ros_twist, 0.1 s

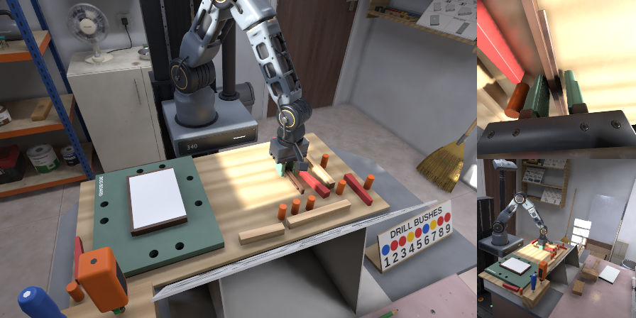R 400 187 879, 0 0 -100, 1 -100 0, 25. Base. Camera 932 -168 1420, -72 28 -63, 35 94 1

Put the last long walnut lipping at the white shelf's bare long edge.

twist: {linear: {x: 0.000, y: 0.000, z: 0.000}, angular: {x: 0.00, y: 0.00, z: 0.00}}
gripper: {position: 0.009}
cmd_vel: {linear: {x: 0.000, y: 0.000}, angular: {z: 0.00}}
